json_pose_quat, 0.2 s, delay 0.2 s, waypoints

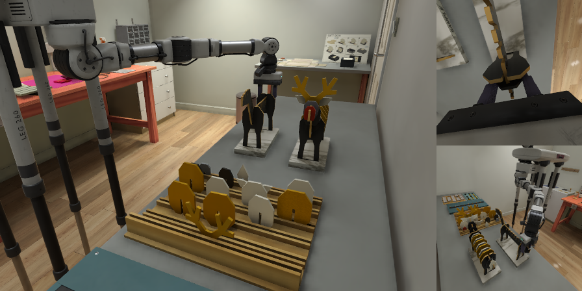R 657 568 145, 2 0 -100, -100 -3 -1, 48. Base. Camera 955 -640 493, -37 83 -41, 92 40 -2
{"arm": {"position": [0.657, 0.568, 0.145], "rotation": [0.004, -0.717, 0.697, -0.007], "gripper": 0.048}, "base": [0.000, 0.000, 0.000]}

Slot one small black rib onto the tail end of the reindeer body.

{"arm": {"position": [0.657, 0.567, 0.143], "gripper": 0.061}}
